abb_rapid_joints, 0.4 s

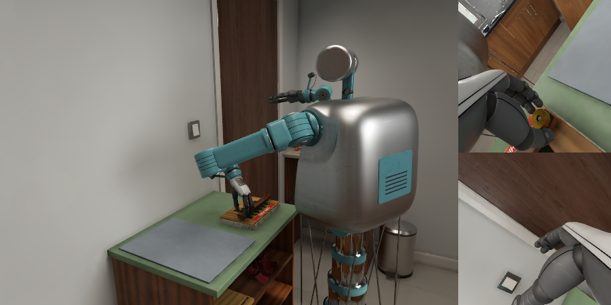R joints 50 0 -17 135 21 -95 111, 463 -28 507, 37 93 -3, 90 -37 -23, 96, tips 15 -12 123, 21 106 124, 4 106 125. L joints 61 51 -80 100 98 -100 -124, 315 273 72, 0 0 -100, 99 12 0, 36, tips 16 -21 124, 24 -72 126, 6 -72 125. Torso joints 417. Base. Camera -719 957 615, 83 -51 -23, -53 -85 -4
T_ROB_R: MoveAbsJ [50.1,0.3,-17.1,134.8,21.4,-95.3,111.4], vmax, fine, tool0;
T_ROB_R: g_MoveTo 96.0;
T_ROB_R: Set_thumb [15.0,-12.0,123.1];
T_ROB_R: Set_index [21.2,105.6,124.3];
T_ROB_R: Set_middle [4.0,106.3,125.3];
T_ROB_L: MoveAbsJ [61.4,51.1,-79.6,99.9,98.3,-100.5,-124.3], vmax, fine, tool0;
T_ROB_L: g_MoveTo 36.2;
T_ROB_L: Set_thumb [15.8,-21.1,124.3];
T_ROB_L: Set_index [24.3,-72.0,125.7];
T_ROB_L: Set_middle [6.3,-72.5,125.2];
Set_torso [416.7];
Set_base [0.0,0.0,0.0];

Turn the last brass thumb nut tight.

T_ROB_R: MoveAbsJ [50.0,0.3,-17.1,134.8,21.4,-95.3,111.4], vmax, fine, tool0;
T_ROB_L: MoveAbsJ [66.1,55.5,-77.1,104.8,105.9,-101.6,-111.8], vmax, fine, tool0;
T_ROB_L: g_MoveTo 69.7;
T_ROB_L: Set_thumb [14.7,-4.4,124.3];
T_ROB_L: Set_index [24.1,-89.1,125.7];
T_ROB_L: Set_middle [6.3,-88.8,125.3];
Set_base [-0.2,-0.1,0.0];
